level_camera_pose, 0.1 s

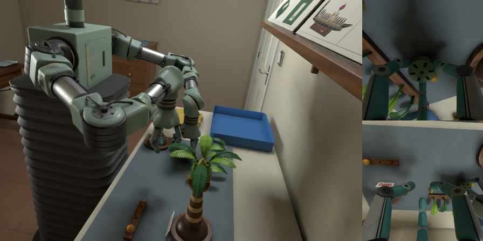R -16 468 756, 0 100 0, 61 0 79, 37, tips 0 -27 147, 23 13 146, -23 13 146. L 86 608 947, 0 100 0, -98 0 18, 54, tips 0 34 146, 32 -18 146, -30 -17 146. Base. Camera 648, 4 43 90, 100 -10 0
R496617439500600500561500579037t500500500i500500500m500500500 L521652487500600500402500518054t500500500i500500500m500500500 B500500500

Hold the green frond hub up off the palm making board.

R499620446500600500561500579037 L521645493500600500401500514039t500497499i495502499m504502499
